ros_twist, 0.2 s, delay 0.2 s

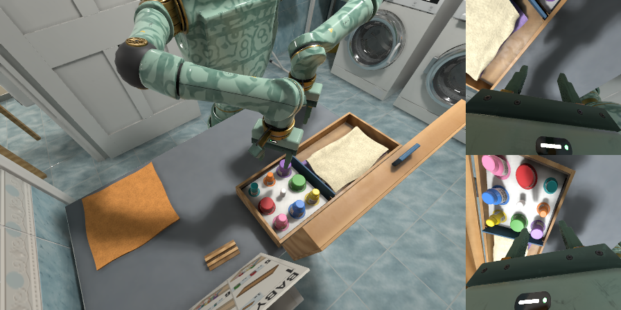R 564 -161 932, 1 0 -100, -82 -57 -1, 60. L 465 -8 929, 1 0 -100, -81 -58 -1, 61. Base. Camera 815 -389 1422, -54 23 -81, 50 86 -8

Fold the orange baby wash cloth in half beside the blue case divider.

right_twist: {linear: {x: 0.001, y: -0.002, z: -0.001}, angular: {x: 0.00, y: 0.00, z: 0.00}}
right_gripper: {position: 0.060}
left_twist: {linear: {x: 0.000, y: 0.000, z: 0.000}, angular: {x: 0.00, y: 0.00, z: 0.00}}
left_gripper: {position: 0.061}
cmd_vel: {linear: {x: 0.015, y: -0.207}, angular: {z: -0.54}}
